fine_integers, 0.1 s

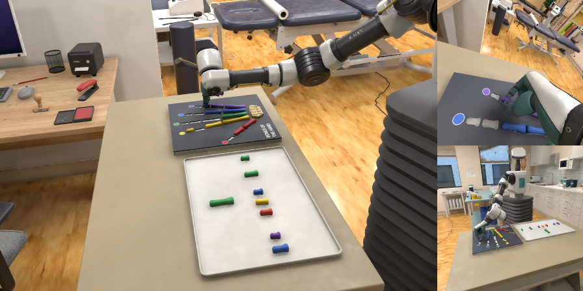R 386 -686 833, 12 -12 -98, -67 -74 1, 0, tips 15 35 124, 16 56 126, 7 45 63, -10 43 56, -22 42 51. Base. Camera 957 502 1458, -39 -76 -52, -87 48 -6
38552,-68604,83295,28590,-10917,2438,0,1510,3527,12438,1632,5573,12577,663,4471,6284,-971,4301,5574,-2178,4192,5060,0,0,0

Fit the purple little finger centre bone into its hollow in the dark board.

38517,-68601,83284,28591,-10924,2432,0,1510,3827,12338,1632,5273,12477,662,4467,6267,-982,4323,5568,-2140,4195,5050,0,11,0
